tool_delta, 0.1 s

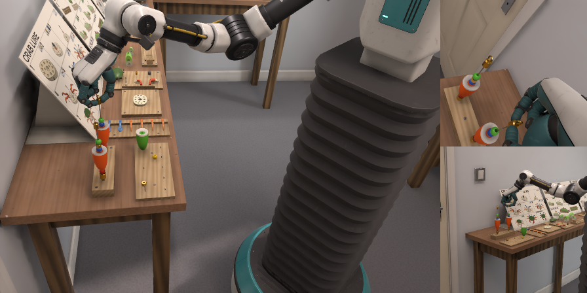R -248 508 761, -1 100 1, -66 1 -75, 0, tips 18 35 106, 19 56 108, 7 43 65, -10 41 57, -21 40 52. Base. Camera 691, 6 62 78, 100 -10 0

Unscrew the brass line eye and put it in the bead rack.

R501500501499501452500t500507497i501493497m500501498r500500500l500500500 B500500500
